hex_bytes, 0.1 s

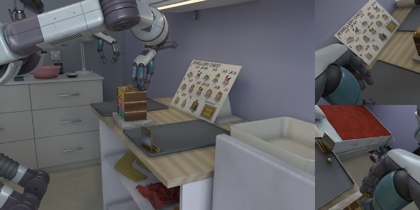R -63 205 1232, -5 100 -1, -60 -4 -80, 7, tips 21 45 152, 34 72 154, 9 73 154. L -273 118 1597, 5 100 0, -100 5 8, 28, tips 22 -34 153, 34 -83 155, 9 -82 154. Base. Camera 388, 0 23 97, 100 0 0

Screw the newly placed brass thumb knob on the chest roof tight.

8078027FC81D7F3A86FFF7FF8107F7800800800800800800800800800800800800C2D800800800800800800800800800800800800
